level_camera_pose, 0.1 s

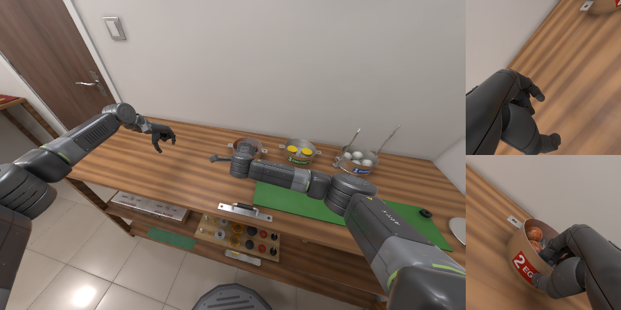R 48 500 524, 8 91 41, 17 -42 89, 9, tips 15 35 124, 21 58 126, 4 59 125, -12 58 122, -28 64 110. L -291 443 533, 0 100 0, -57 0 -82, 35, tips 15 -12 124, 15 -81 125, 6 -43 74, -10 -40 66, -21 -39 60. Base. Head -6 39. Camera 541, 1 68 73, 100 -1 0
R512625381508591541517458589009t500500500i500500500m500500500r500500500l500500500 L427611383500600500443500418035t500500500i500500500m500500500r500500500l500500500 B500500500 E500500

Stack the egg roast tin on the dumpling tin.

R512625381508591541517458589004t500499500i500494500m500496500r500495500l500501499 L427611383500600500443500418036m500500499
